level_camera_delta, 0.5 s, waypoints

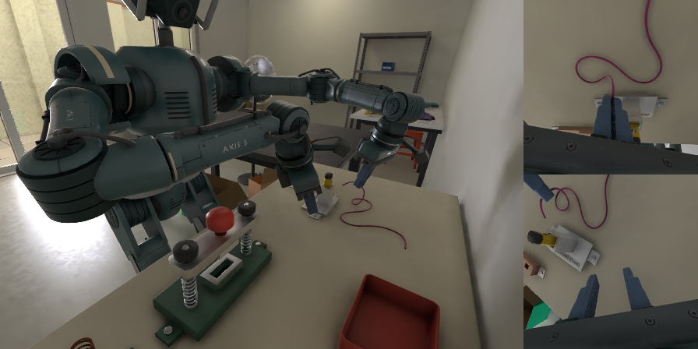R 114 271 489, 34 89 32, 15 28 -95, 36. L 266 274 604, -19 96 22, -76 0 -65, 3. Base. Camera 356, 1 40 92, 100 -3 0

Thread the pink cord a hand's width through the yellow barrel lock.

R500500500 L481499472507503506503 B500500500
